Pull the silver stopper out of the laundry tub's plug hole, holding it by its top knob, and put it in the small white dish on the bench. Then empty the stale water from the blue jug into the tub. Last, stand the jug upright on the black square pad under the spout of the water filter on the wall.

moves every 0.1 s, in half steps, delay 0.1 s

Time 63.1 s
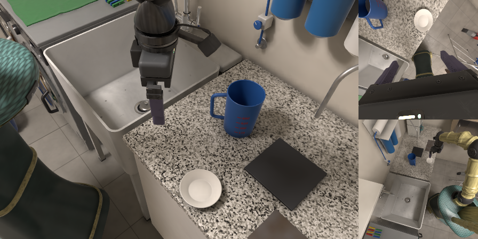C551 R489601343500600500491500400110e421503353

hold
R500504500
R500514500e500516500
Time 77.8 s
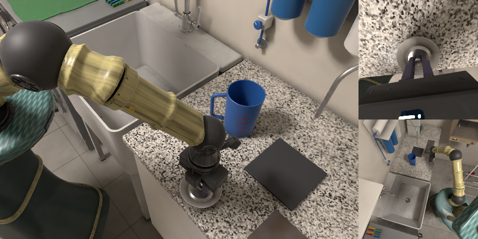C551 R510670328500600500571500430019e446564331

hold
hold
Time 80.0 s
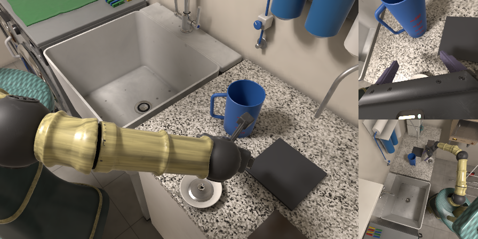C551 R527652349521573565592509461108e441582307

R528484526530486483500
R526482527531486485500
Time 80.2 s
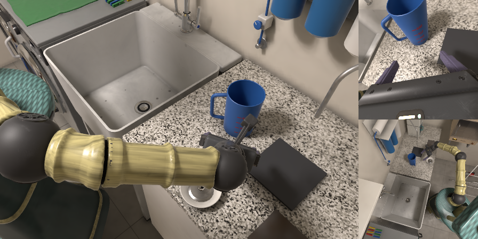C551 R530650351521564574594507467108e443589305

R525484530531486485500
R524484532530486483500
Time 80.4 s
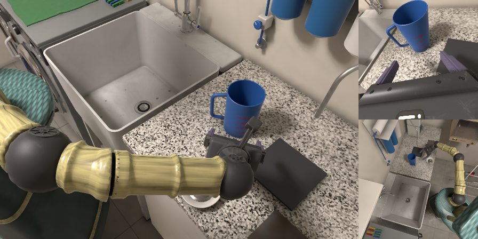C551 R533648354520554582596506472108e445596306

R522488533526488485500
R520490533523490488500
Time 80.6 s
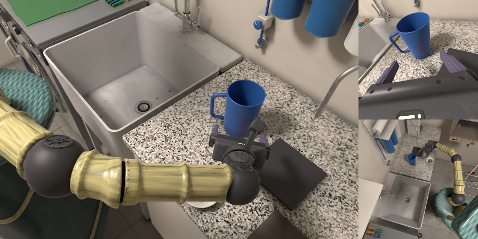C551 R536647357519544588597503477108e448603307

R516494535518490490500
R514500529513494494500
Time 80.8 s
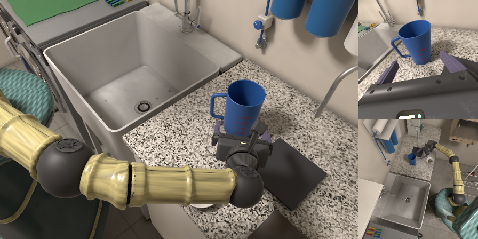C551 R537646361517537591598501481108e450608310

R508500523
R503500516502498499500
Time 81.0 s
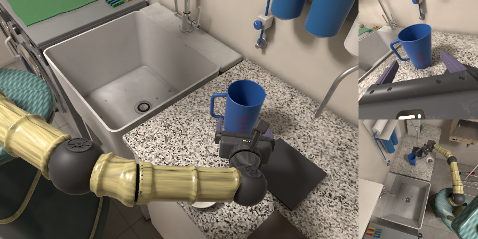C551 R538647363517535592598500482108e452610312

R501502510
hold
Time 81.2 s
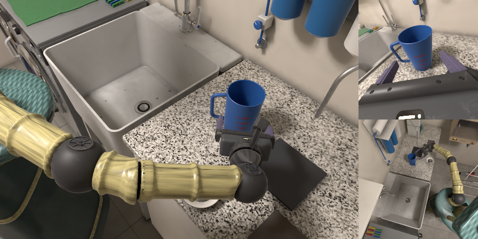C551 R539647365516534593599500483108e453610313

hold
hold
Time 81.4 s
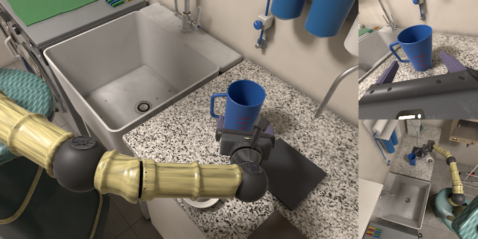C551 R539647365516534593599500483108e453610313

hold
hold
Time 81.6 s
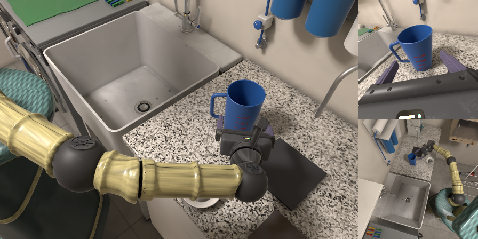C551 R539647365516534593599500483108e453610313

R499498496
hold
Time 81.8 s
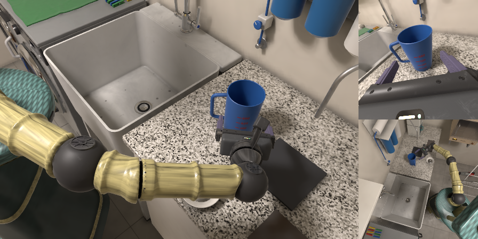C551 R539647365516534592599500483108e452610313

hold
hold
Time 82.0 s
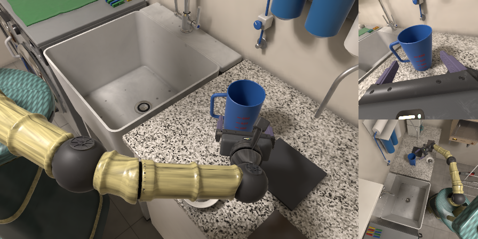C551 R539647365516534592598500483108e452610313

R501502508
R501506516
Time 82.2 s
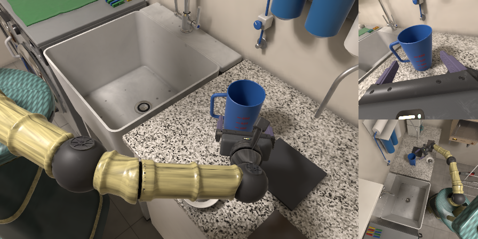C551 R539647365516534592598500483108e453610313

R504510530
R504512543
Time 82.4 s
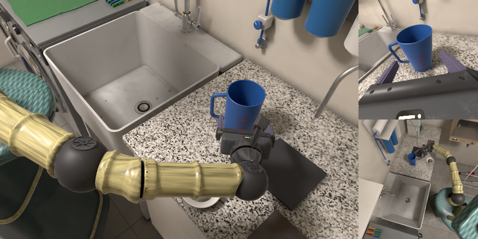C551 R539648368516534593599500483108e453611314

R508516548
R511518545
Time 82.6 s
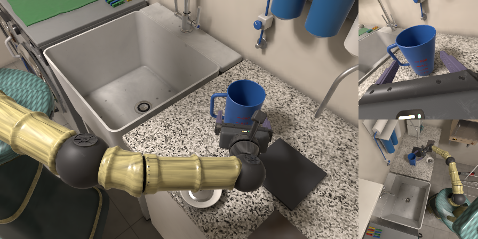C551 R540650374516534593599500483108e454611316

R510516541
R509514539
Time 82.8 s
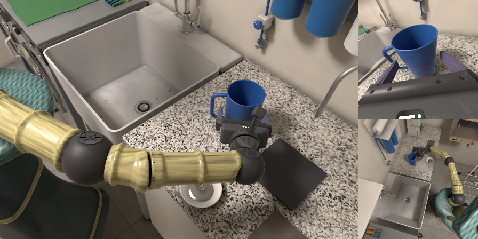C551 R541652378516534592599500483108e455612318

R508514537
R507512532
